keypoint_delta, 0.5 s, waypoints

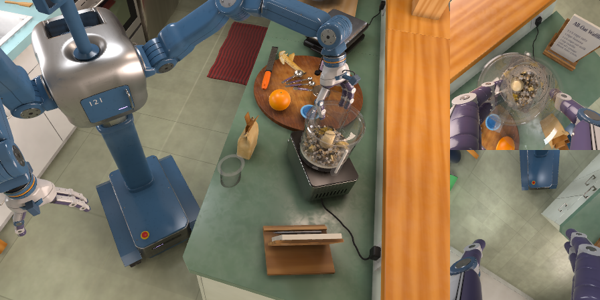R -407 722 320, 0 100 0, 88 0 47, 126, tips 0 -75 146, 12 74 147, -12 74 147. L 338 731 681, 20 93 -29, -86 3 -51, 70, tips 0 49 145, 12 -37 146, -12 -38 147. Camera 1101, 0 81 58, 100 0 0

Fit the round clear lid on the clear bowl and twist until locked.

R500499501500501500500501500 L504500508498499508480502478t500465493i500528492m500530492
